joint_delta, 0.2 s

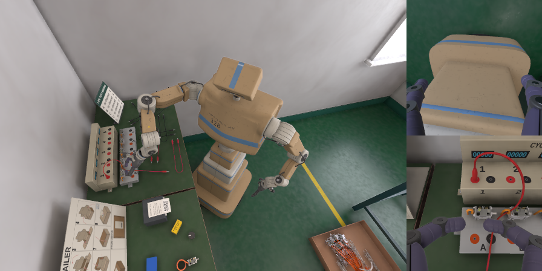R joints 102 24 -108 82 -84 -35 -78, 574 -350 926, 55 -46 -69, -66 -75 -3, 22, tips 0 -19 130, 0 19 130. L joints -32 28 -8 84 -44 -37 -123, 26 314 501, -13 -23 -96, 99 7 -15, 126, tips 0 75 146, 0 -74 147. Torso joints 448. Base. Camera 740 268 1890, -51 -33 -80, -57 82 2

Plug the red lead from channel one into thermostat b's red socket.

R536504496493510625479500t500500500i500500500 L500500500501499499501500 B500500500
